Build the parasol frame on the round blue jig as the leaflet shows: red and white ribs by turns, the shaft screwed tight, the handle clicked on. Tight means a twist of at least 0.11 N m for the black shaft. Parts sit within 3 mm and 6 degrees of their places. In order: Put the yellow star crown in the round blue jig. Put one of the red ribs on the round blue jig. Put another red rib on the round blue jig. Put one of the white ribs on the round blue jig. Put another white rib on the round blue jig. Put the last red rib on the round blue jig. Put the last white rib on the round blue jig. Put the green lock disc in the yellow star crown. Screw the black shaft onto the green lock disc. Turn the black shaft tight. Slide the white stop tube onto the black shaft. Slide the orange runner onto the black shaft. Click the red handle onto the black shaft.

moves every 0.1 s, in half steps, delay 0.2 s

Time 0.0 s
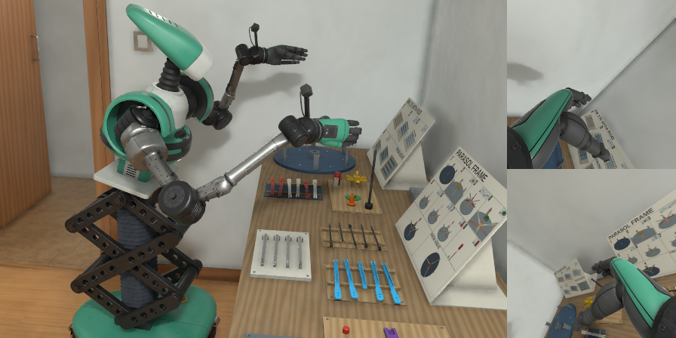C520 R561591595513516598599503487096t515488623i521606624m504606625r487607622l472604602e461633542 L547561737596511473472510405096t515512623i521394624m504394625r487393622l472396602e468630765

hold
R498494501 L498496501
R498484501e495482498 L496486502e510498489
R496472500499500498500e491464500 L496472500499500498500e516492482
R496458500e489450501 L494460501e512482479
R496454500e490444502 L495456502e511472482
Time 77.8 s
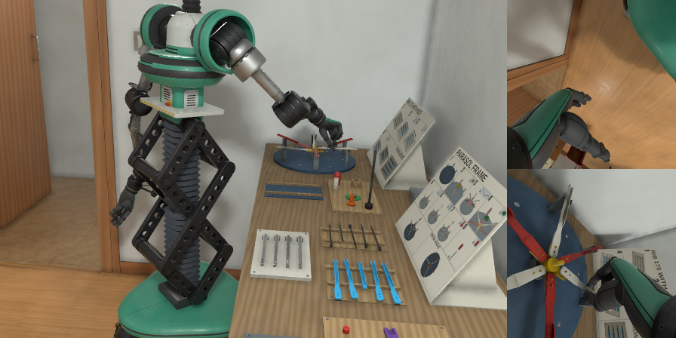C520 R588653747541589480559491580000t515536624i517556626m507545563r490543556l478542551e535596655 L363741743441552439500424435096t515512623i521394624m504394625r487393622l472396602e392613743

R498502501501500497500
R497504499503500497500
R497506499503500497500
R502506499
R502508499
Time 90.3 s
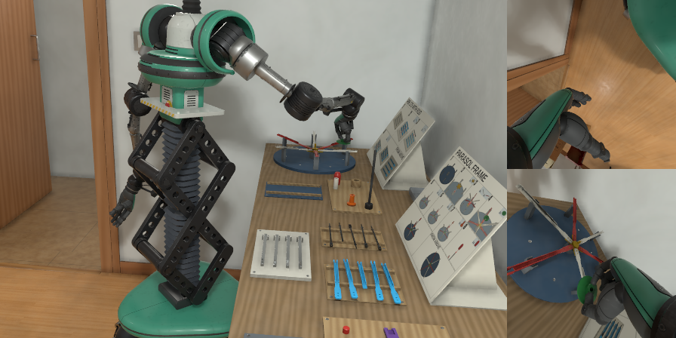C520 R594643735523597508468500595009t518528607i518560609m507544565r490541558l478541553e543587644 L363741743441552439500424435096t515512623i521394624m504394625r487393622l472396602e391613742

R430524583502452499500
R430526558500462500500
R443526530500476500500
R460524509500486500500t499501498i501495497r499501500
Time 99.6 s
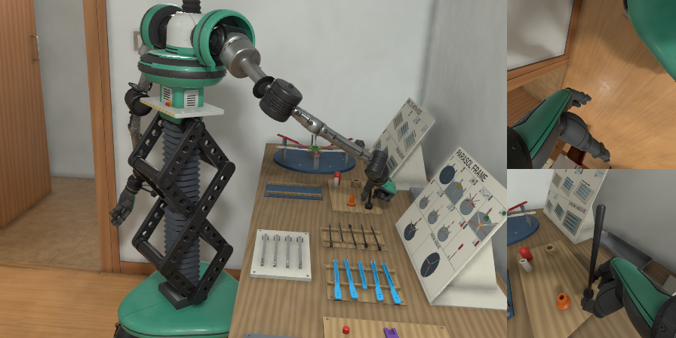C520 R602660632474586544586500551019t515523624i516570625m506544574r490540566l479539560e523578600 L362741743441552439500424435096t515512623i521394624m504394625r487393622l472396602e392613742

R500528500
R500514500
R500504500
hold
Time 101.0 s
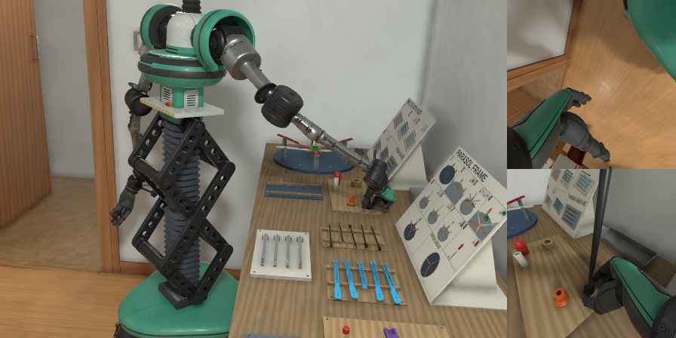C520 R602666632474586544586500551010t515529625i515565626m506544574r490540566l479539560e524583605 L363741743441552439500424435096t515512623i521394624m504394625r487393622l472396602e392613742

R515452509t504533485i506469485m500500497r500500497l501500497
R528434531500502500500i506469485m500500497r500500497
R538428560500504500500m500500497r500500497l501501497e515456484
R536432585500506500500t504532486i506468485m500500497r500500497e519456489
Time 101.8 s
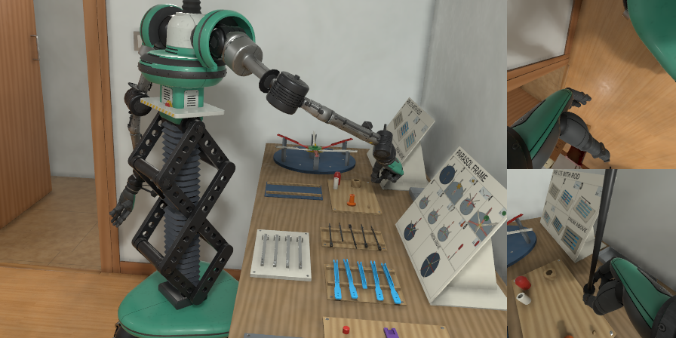C520 R610648650475586545588501547007t515532624i516563625m506544568r490540560l479540554e527572600 L363741743441552439500424435096t515512623i521394624m504394625r487393622l472396602e391613742

R488476622500512500500m500500497l500501498
R482480625500512500500
R480484624502510499500m500501498r499501499
R475488624502510499500
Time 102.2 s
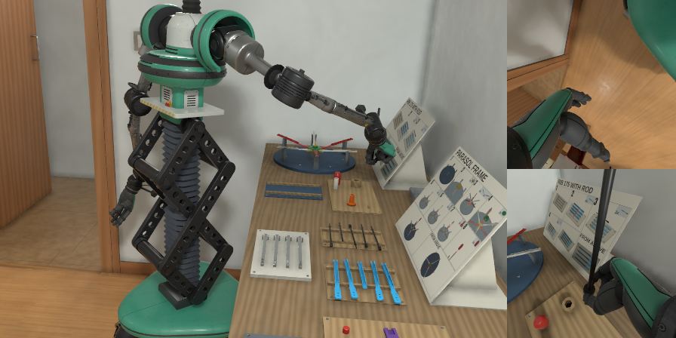C520 R609641676478586546591501541007t515532624i516563625m506544564r490541557l479540552e531569602 L362741743441552439500424435096t515512623i521394624m504394625r487393622l472396602e391613742

R471492623500512500500
R465494621500512500500
R465498620500512500500
R462502619500512500500
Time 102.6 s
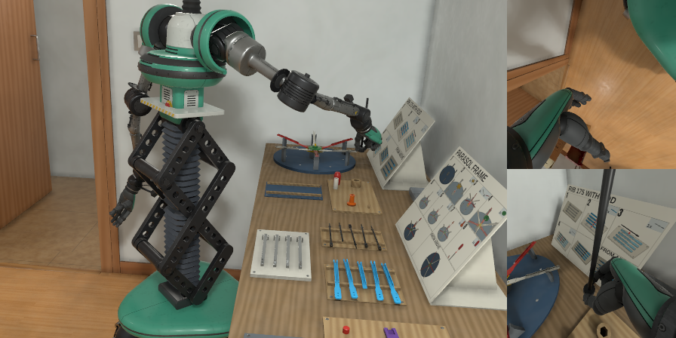C520 R604638702481586548594501534007t515532624i516563625m506545562r490542556l478541551e536574610 L363741743441552439500424435096t515512623i521394624m504394625r487393622l472396602e391613742

R457504618500510500500
R451506615499510498500
R446510613499510498500e490550584
R437516608500508500500e485546582
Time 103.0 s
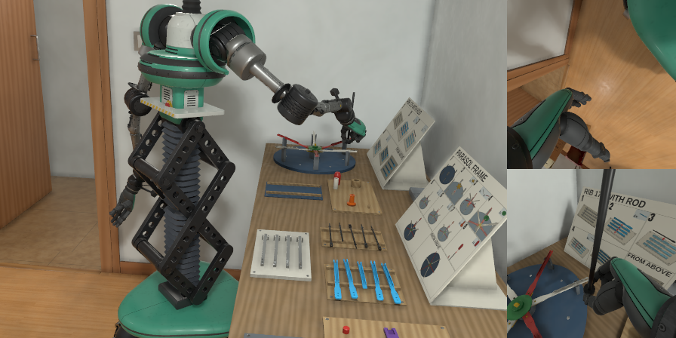C520 R596638728485585550596502527007t515532624i516563625m506545562r490542556l478541551e537587624 L363741743441552439500424435096t515512623i521394624m504394625r487393622l472396602e391613742

R433518599500508500500e478544578
R428526577499506498500e472540559
R430524554501504497500
R442526527500504500500
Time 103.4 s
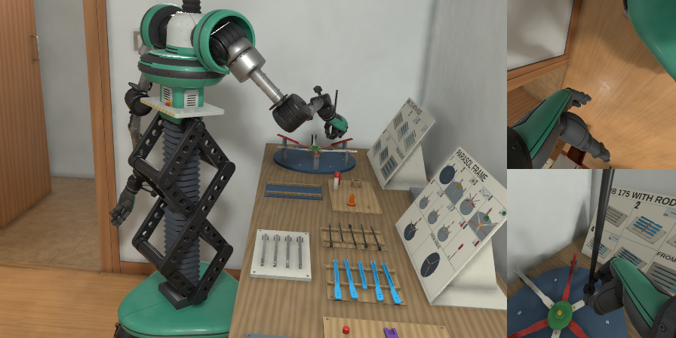C520 R583642751487586550598502521007t514532624i516563625m506545562r490542556l478541551e534597642 L363741743441552439500424435096t515512623i521394624m504394625r487393622l472396602e392613742

R461522507
R480514500
hold
hold
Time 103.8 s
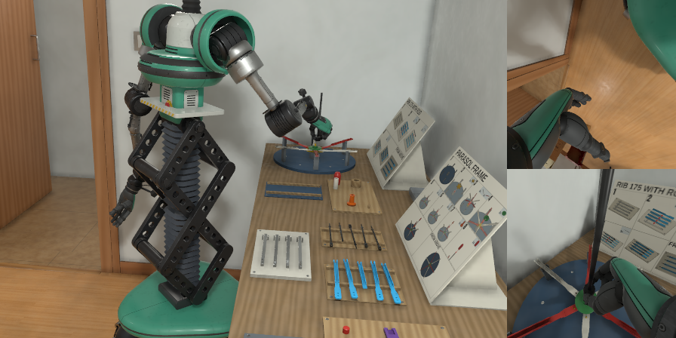C520 R571647758490586551598502518007t514532624i516563625m506545562r490542556l478541551e528602647 L362741743441552439500424435096t515512623i521394624m504394625r487393622l472396602e392613742

Rt506532486r500501499l500501500
R499500498
R499506498
R498512496499500498500
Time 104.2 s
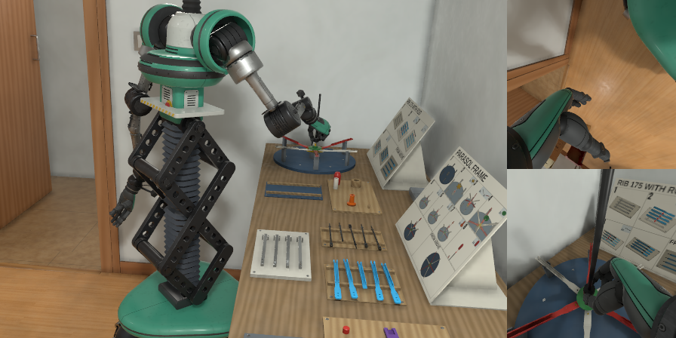C520 R571647759489586551598502518007t515532624i516563625m506545562r490542556l478542551e528603647 L363741743441552439500424435096t515512623i521394624m504394625r487393622l472396602e392613742

R497514499
R498510501
R500508500
R501508497
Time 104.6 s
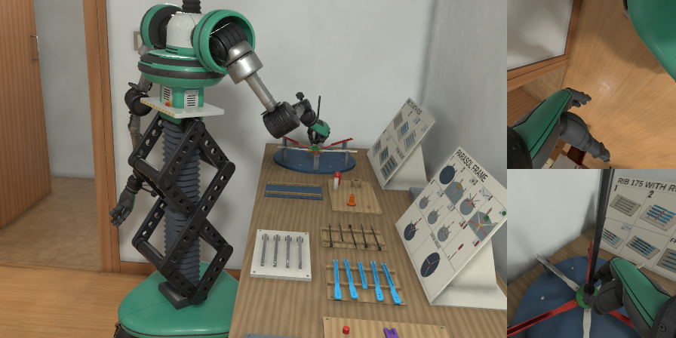C520 R570650758490586550598501518007t515532624i516563625m506545562r490543556l478542551e527603647 L363741743441552439500424435096t515512623i521394624m504394625r487393622l472396602e392613742

R500506500
R500504500500502500500
R497504499500516500500
R496502500500530500500
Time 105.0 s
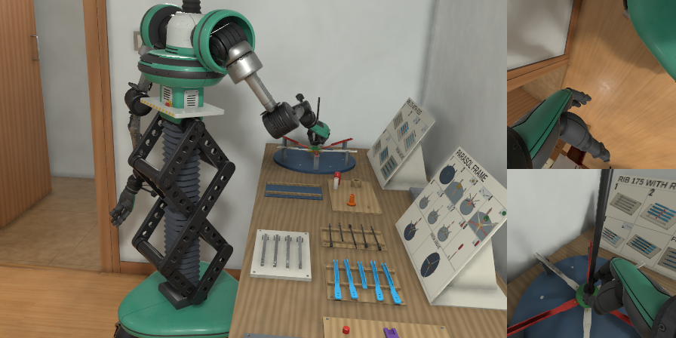C520 R570651758490586550598501518007t515532624i516563625m506545562r490543556l478542551e526604647 L363741743441552439500424435096t515512623i521394624m504394625r487393622l472396602e392613742

R496502500500542500500
R494502501500550500500e466520542
R494502501498554501500
R494502501497550499500
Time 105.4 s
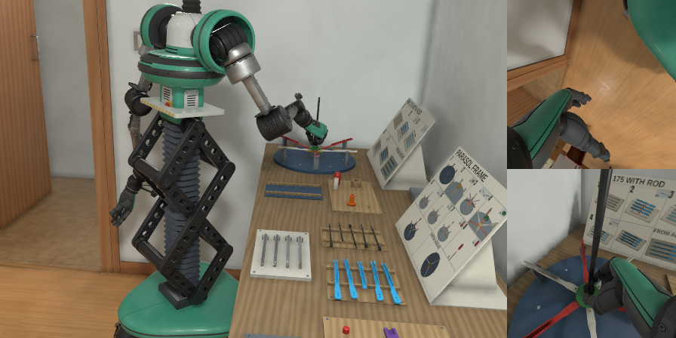C520 R570651758502586552600501495007t516532624i516563625m506545562r490543556l478542551e522607651 L363741743441552439500424435096t515512623i521394624m504394625r487393622l472396602e392613742

R496502500497532499500
R498502501500512500500
hold
hold
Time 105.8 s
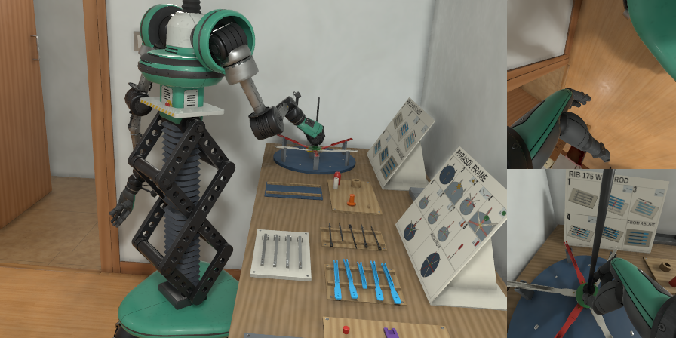C520 R570651758517586548594500467007t516532624i516563625m506545562r490543556l478542551e516610660 L362741743441552439500424435096t515512623i521394624m504394625r487393622l472396602e392613743

R500502500501500502500t504524491i504475490
R498504501t501509498i501491498
R489504501501490502500t500499500i499500500
R479504497501480502500t500499500i499501500
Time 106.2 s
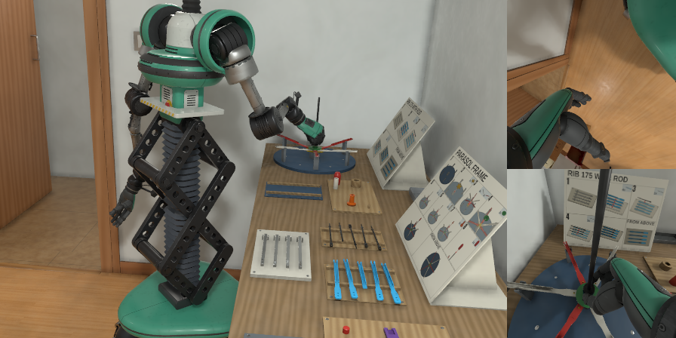C520 R570651758516586549594501467008t516532624i517564625m506545562r490543556l478542551e516610661 L363741743441552439500424435096t515512623i521394624m504394625r487393622l472396602e392613743

R470506478501476502500t500498500i500500499
R475506461501476502500t499496500i500498499
R521504464501476502500t500493500i500499499m500499502r500499501l500499501e529486443
R569500484502476499500t500494500m500499506r500499502l500500503e548472471
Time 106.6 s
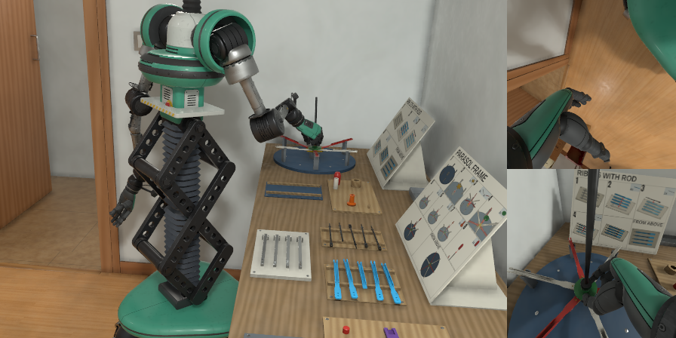C520 R566652755509586551598502479013t516530624i516571626m506545562r490543556l478542551e516610655 L363741743441552439500424435096t515512623i521394624m504394625r487393622l472396602e392613743

R558498517502476499500i500502500m500499508r500500505l500499504
R519498546500476500500m500499507r500499504l501497504
R503498560500476500500m500500505r500499507l501498505
R502498556500476500500t503501501i499500500m500500502
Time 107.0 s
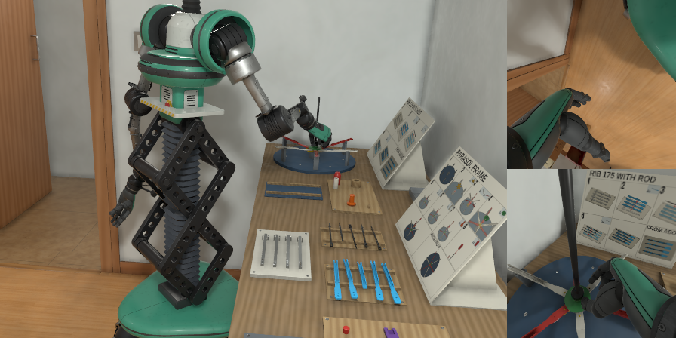C520 R574653755500585552600502497018t514524624i516570625m506543569r490542559l478541554e522606648 L363741743441552439500424435096t515512623i521394624m504394625r487393622l472396602e392613742

R470500531502478499500t505506501m500500502r500499504
R438500500502480499500t503506500m500500502r500500502l501500502
R456500472500486500500t500501500r500500501
R489500461
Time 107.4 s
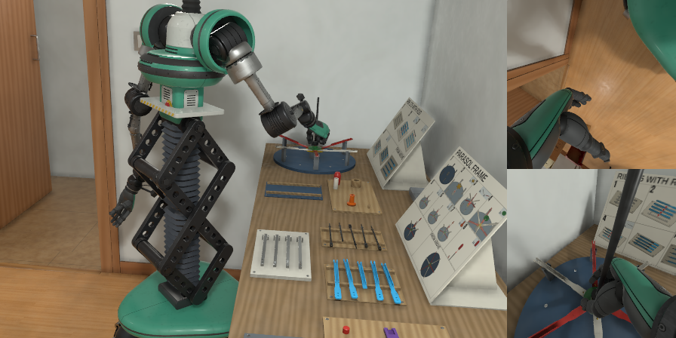C520 R570652763492585552599502514019t515523625i515570625m506544573r490540565l478539559e525605653 L362741743441552439500424435096t515512623i521394624m504394625r487393622l472396602e392613742

R505498449i500499500
R505502443e506488445
R535502466i500492499e518484476
R569498502e528482518
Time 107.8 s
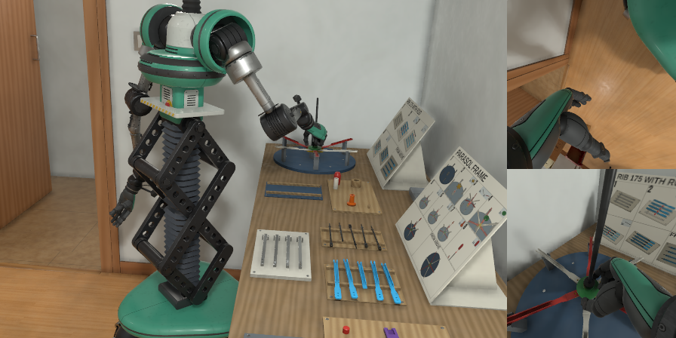C520 R567652754489585551598502518021t515524625i515576626m506543574r490540566l479539560e525605644 L362741743441552439500424435096t515512623i521394624m504394625r487393622l472396602e392613742

R545498532i500499500
R500500548
R486500555
R489498553
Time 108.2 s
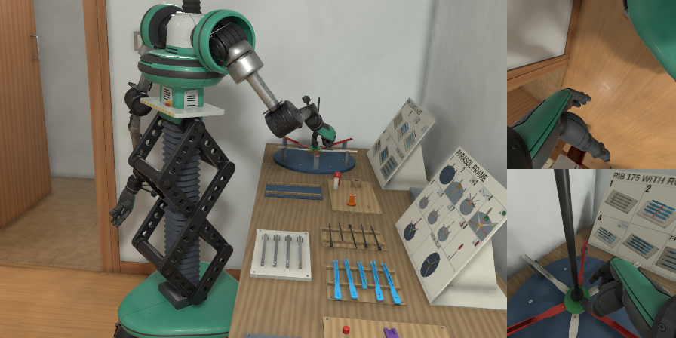C520 R575652756489585551598502518019t514523624i515570625m506543574r490540566l479539560e528602645 L363741743441552439500424435096t515512623i521394624m504394625r487393622l472396602e392613742

R464500532t508506500
R438502500t505507499
R458502471t501502500
R487502457t499500500m500499499e501496458
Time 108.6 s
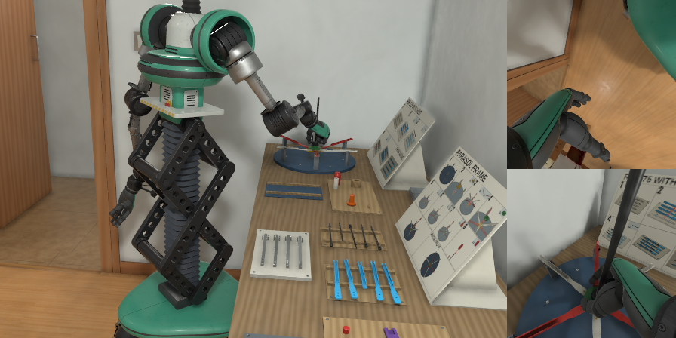C520 R569652763489585551598502518020t515523625i515571625m506544574r490540566l479539560e527604653 L362741743441552439500424435096t515512623i521394624m504394625r487393622l472396602e392613742

R505498447m500499499e507490448
R505502443
R535502466i500492499
R569500502
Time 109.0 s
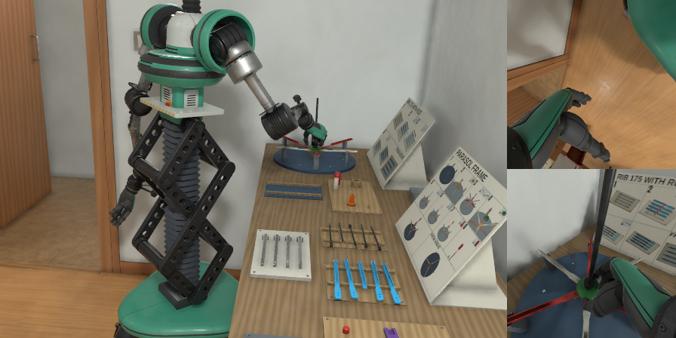C520 R567652754489585551598502518021t515524624i515576626m506544574r490540566l479539560e525604644 L363741743441552439500424435096t515512623i521394624m504394625r487393622l472396602e392613742

R545498532i500499500
R498500549
R487500554
R489498553
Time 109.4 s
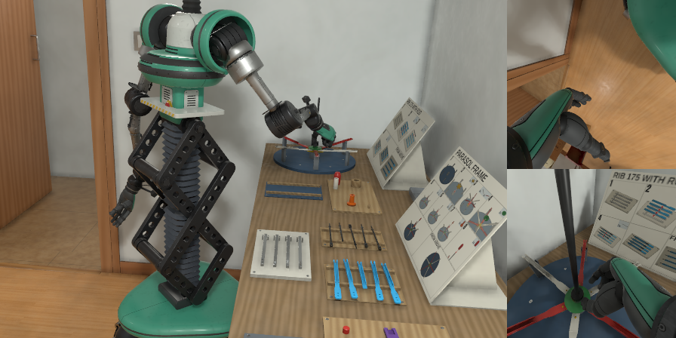C520 R575652756489585551598502518018t514523624i515570625m506543574r490540566l479539560e528602645 L363741743441552439500424435096t515512623i521394624m504394625r487393622l472396602e392613742

R466500531t508506500e489508520
R438502500t505507500e480514481
R458502471t501502500e487508462
R487502457t499500500m500499499
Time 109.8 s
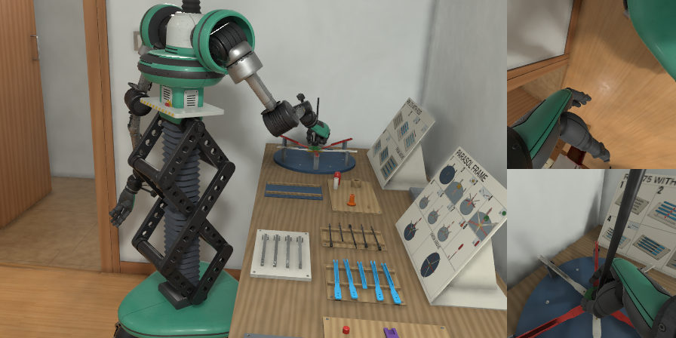C520 R570652763489585551598502518019t515523624i515570626m506544574r490540566l479539560e527604653 L362741743441552439500424435096t515512623i521394624m504394625r487393622l472396602e392613742

R505498447m500499500
R505502443
R535502466i500492499
R569500502i500495499
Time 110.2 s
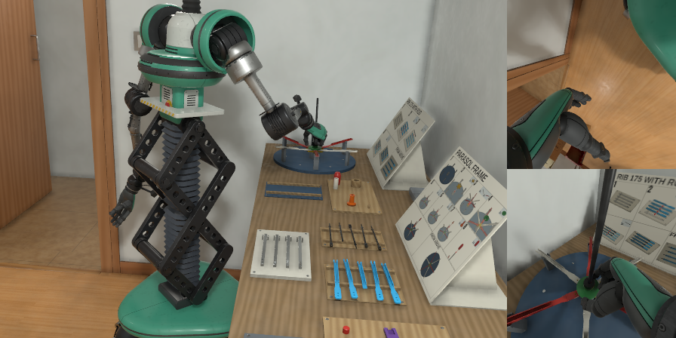C520 R567652754489585551598502518021t515524624i515576626m506543574r490540566l479539560e526604644 L362741743441552439500424435096t515512623i521394624m504394625r487393622l472396602e392613742

R545498532i500499500
R498500549
R486500555i500501500
R489498553e500502548
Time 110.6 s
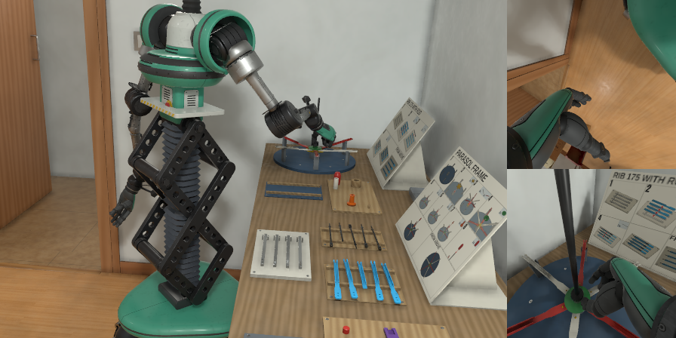C520 R575652756489585551598502518018t514523624i515570625m506543574r490540566l479539560e528602645 L363741743441552439500424435096t515512623i521394624m504394625r487393622l472396602e392613742

R466500531t508506500e491508519
R440502499t505507500e478516481
R458502471t501502500e485510463
R487502457t499500500m500499499
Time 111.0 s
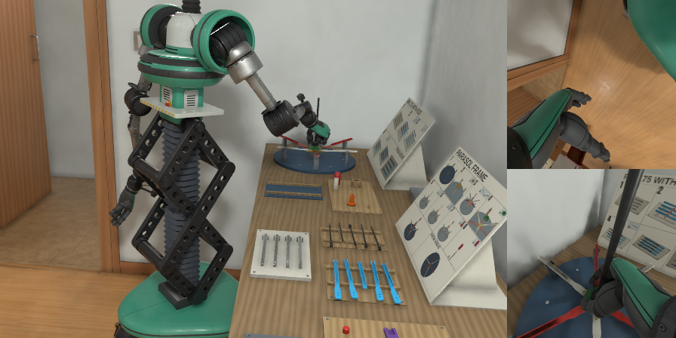C520 R570652763489585551598502518019t515523624i515570625m506544574r490540566l479539560e527603652 L363741743441552439500424435096t515512623i521394624m504394625r487393622l472396602e392613742

R505498447m500499499
R505500443
R533502467i500492499
R567500502
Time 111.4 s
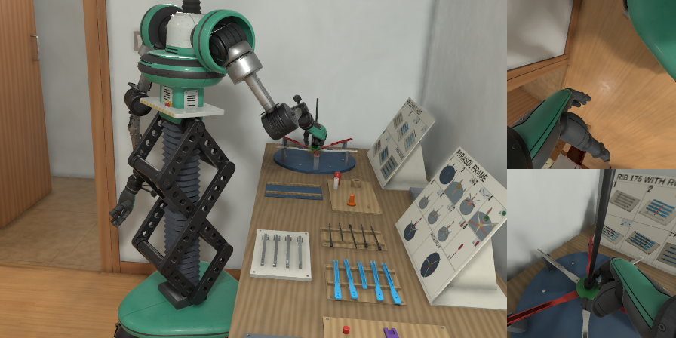C520 R567652754489585551598502518021t515524624i515576626m506543574r490540566l479539560e526604644 L362741743441552439500424435096t515512623i521394624m504394625r487393622l472396602e392613742

R545498532i500499500m500501500
R500500548
R487500554e500504548
R489500553e500500548
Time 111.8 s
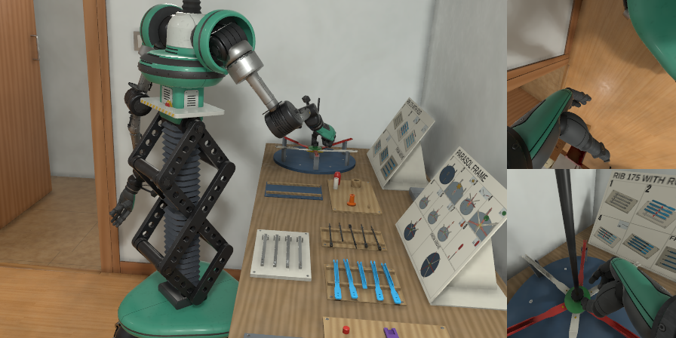C520 R575652756489585551598502518018t514523624i515570625m506543574r490540566l479539560e528602645 L363741743441552439500424435096t515512623i521394624m504394625r487393622l472396602e392613742

R466502531t508506500
R438500500t506507500
R458502471t501502500
R488502459t499500500m500498500
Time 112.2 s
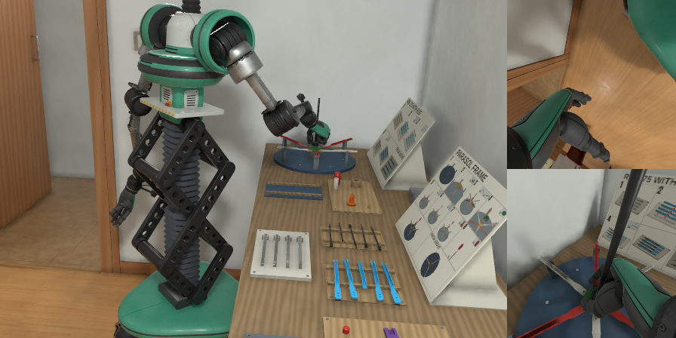C520 R569652763489585551598502518019t515523624i515570625m506544574r490540566l479539560e527603652 L362741743441552439500424435096t515512623i521394624m504394625r487393622l472396602e392613742

R505498447m500498500
R500500443m500499500
R513502466i499492499
R533500496
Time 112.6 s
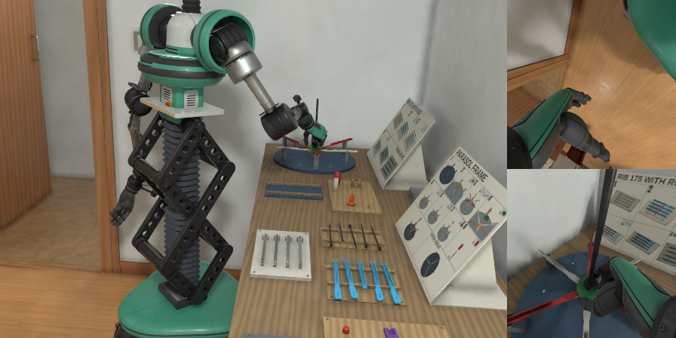C520 R567652754489585551598502518021t516524624i515576626m506543575r490540566l479539560e525604644 L362741743441552439500424435096t515512623i521394624m504394625r487393622l472396602e392613742

R528498509i500499500e517490512
R511498506
hold
hold
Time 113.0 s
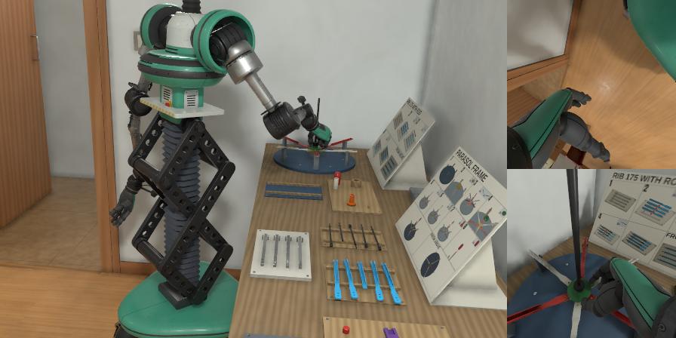C520 R571652753489585551598502518018t515524624i515570625m506543574r490540566l479539560e527603642 L363741743441552439500424435096t515512623i521394624m504394625r487393622l472396602e392613742

R522498499
R539498504499500498500
R520498524
R488500545
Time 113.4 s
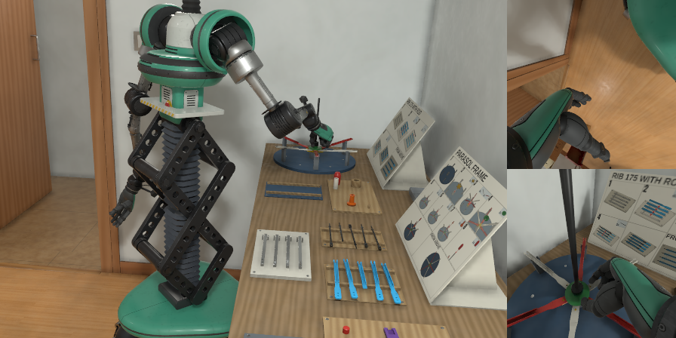C520 R574652753489585551598501518018t515524624i515570625m506543574r490540566l479539560e528602642 L362741743441552439500424435096t515512623i521394624m504394625r487393622l472396602e392613742

R485500553
R489498553
R463502535t510505500
R440500503t507508500
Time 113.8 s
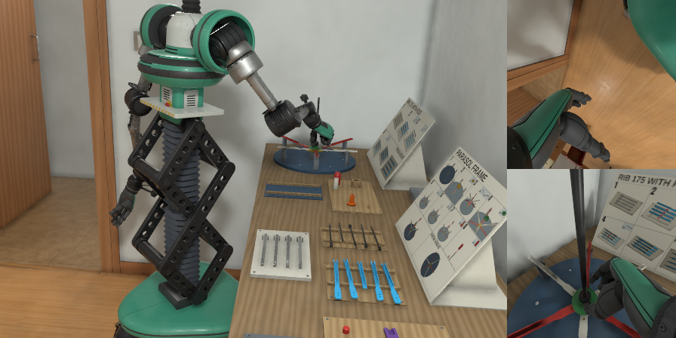C520 R574652760489586551598502519025t508517624i515570625m506543574r490540566l479539560e528602649 L362741743441552439500424435096t515512623i521394624m504394625r487393622l472396602e392613742

R459502473t502502500e490506463
R489502457t499500500m500499499
R504498446m500499499
R505502443
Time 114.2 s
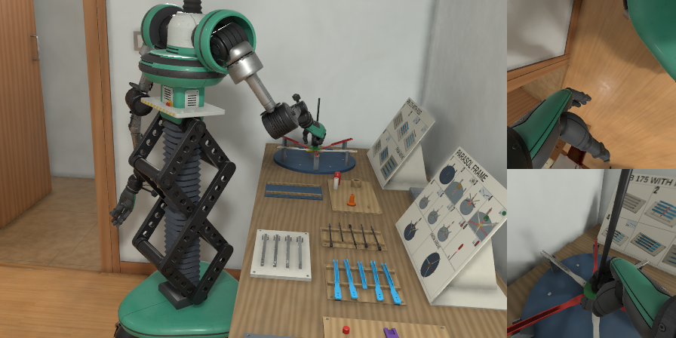C520 R567652760489585551598501518018t517524625i515571626m506544575r490540566l479539560e526605649 L363741743441552439500424435096t515512623i521394624m504394625r487393622l472396602e392613743

R536502468i500493499
R569500502
R544498533i500499500
R500498548
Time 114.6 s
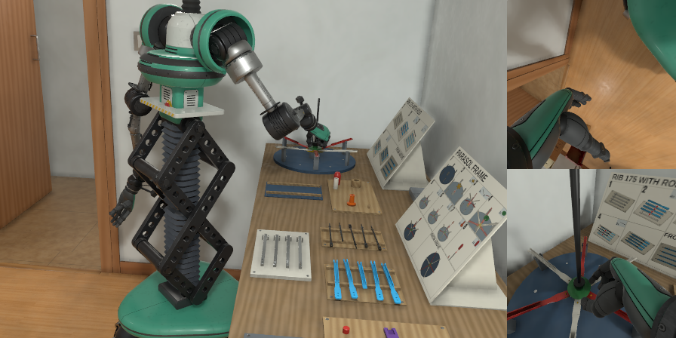C520 R572652752490585551598501518018t516523624i515570625m506543574r490540566l479539560e526603641 L362741743441552439500424435096t515512623i521394624m504394625r487393622l472396602e392613742

R487500552i500501500
R489500553
R463502535t510506501e490508522
R440500503t507508500
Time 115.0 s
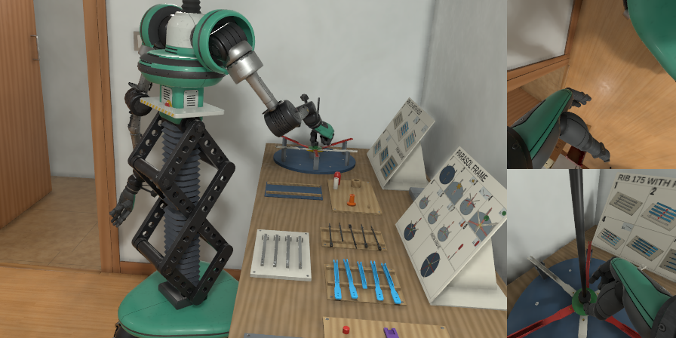C520 R574652760489586551598502519025t508517624i515570625m506543574r490540566l479539560e528603649 L362741743441552439500424435096t515512623i521394624m504394625r487393622l472396602e392613743

R458502471t502503500
R487502457t499500500
R502500446t498499500
R505502443i499497500
